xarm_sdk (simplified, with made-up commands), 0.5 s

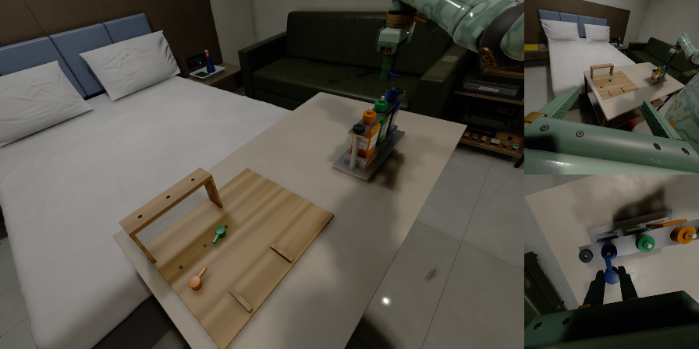R -60 -773 222, 0 -1 -100, 76 65 0, 24. L 395 108 425, 14 -93 -35, -99 -13 -6, 110. Base. Camera 350 -117 509, -1 -74 -67, -99 12 -12
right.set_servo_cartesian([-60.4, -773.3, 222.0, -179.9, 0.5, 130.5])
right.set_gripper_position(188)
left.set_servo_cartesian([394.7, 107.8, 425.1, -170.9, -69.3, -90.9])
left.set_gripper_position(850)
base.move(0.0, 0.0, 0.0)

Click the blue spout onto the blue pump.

right.set_servo_cartesian([-64.7, -767.2, 218.6, -179.8, 0.4, 131.0])
right.set_gripper_position(2)
left.set_servo_cartesian([394.7, 107.7, 425.0, -170.8, -69.3, -90.9])
